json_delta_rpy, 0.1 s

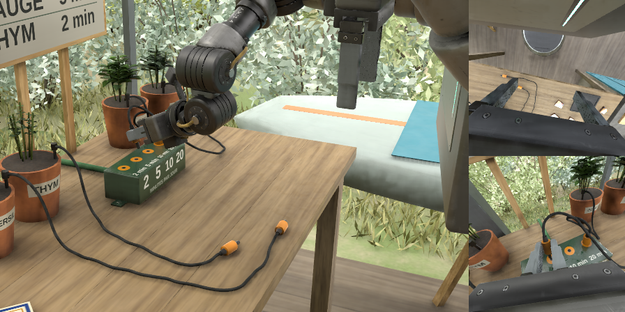R 684 -294 118, 83 -34 -43, -38 -93 0, 17. L 243 63 360, 0 0 -100, 12 99 0, 110. Camera 203 788 562, 23 -89 -39, -97 -26 2

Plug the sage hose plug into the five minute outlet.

{"right": {"position": {"x": -0.1, "y": 0.0, "z": -0.2}, "rotation": {"roll": -0.3, "pitch": -0.9, "yaw": 0.0}, "grip": 0.00}}
